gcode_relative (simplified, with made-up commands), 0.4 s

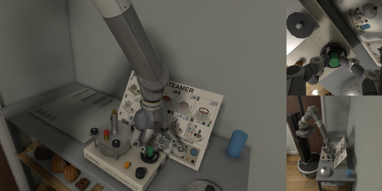R 587 -143 891, 6 -2 -100, 95 -30 6, 16, tips 0 -21 174, 30 104 173, 0 19 176, -30 105 172. Base. Camera 282 -511 1342, 51 73 -45, 84 -54 7

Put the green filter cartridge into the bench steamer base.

G91 G1 X0.2 Y0.0 Z3.3 A0.0 B0.0 C0.0 S22.9
M100 (thumb) 0.0 -26.1 10.3
M100 (middle) 0.0 37.1 17.9
M100 (ring) 0.0 -1.0 1.0
